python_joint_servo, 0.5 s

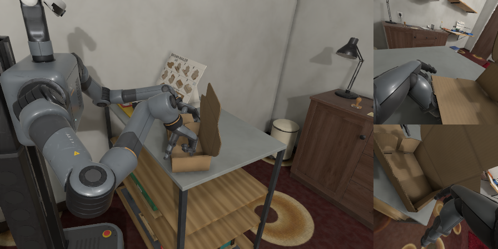R joints 35 66 -42 136 48 -85 52, 485 -161 931, -13 -14 -98, 95 26 -16, 68, tips 17 -13 122, 28 99 125, 6 44 75, -13 40 67. L joints 16 40 -9 93 75 -54 23, 630 232 848, -2 -74 -67, -100 1 2, 71, tips 17 13 121, 29 -106 123, 6 -44 75, -13 -41 67. Torso joints 620. Base. Camera 306 -894 1447, 23 86 -46, 97 -23 5
right.servo_j([0.616, 1.150, -0.737, 2.377, 0.838, -1.482, 0.900])
right.gripper.move(0.068)
right.move_thumb(0.017, -0.013, 0.122)
right.move_index(0.028, 0.099, 0.125)
right.move_middle(0.006, 0.044, 0.075)
right.move_ring(-0.013, 0.040, 0.067)
left.servo_j([0.272, 0.695, -0.155, 1.627, 1.312, -0.943, 0.399])
left.gripper.move(0.071)
left.move_thumb(0.017, 0.013, 0.121)
left.move_index(0.029, -0.106, 0.123)
left.move_middle(0.006, -0.044, 0.075)
left.move_ring(-0.013, -0.041, 0.067)
torso.move(0.620)
base.move(0.000, 0.000, 0.000)

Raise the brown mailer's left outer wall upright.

right.servo_j([0.823, 0.985, -0.818, 2.372, 0.873, -1.685, 1.055])
right.gripper.move(0.069)
right.move_index(0.028, 0.105, 0.124)
left.servo_j([0.273, 0.695, -0.155, 1.625, 1.313, -0.943, 0.398])
left.move_thumb(0.017, 0.013, 0.122)
left.move_index(0.029, -0.106, 0.124)
